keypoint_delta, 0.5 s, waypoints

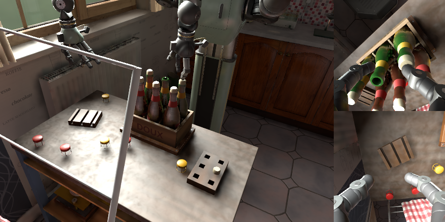R -363 433 958, 4 100 -2, 88 -5 -47, 45, tips 0 -32 145, 23 103 129, 0 31 146, -23 102 129. L 75 422 877, -3 99 11, 27 11 -96, 38, tips 0 27 143, 23 -103 129, 0 -28 146, -23 -99 133. Base. Camera 702, 3 57 82, 100 -5 0

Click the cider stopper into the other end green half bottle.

R499501499496499502504499498t500500500i500500499m500500500r500500500 L505496494502502499498498513t500507503i500499500m500500500r500496497 B500500500
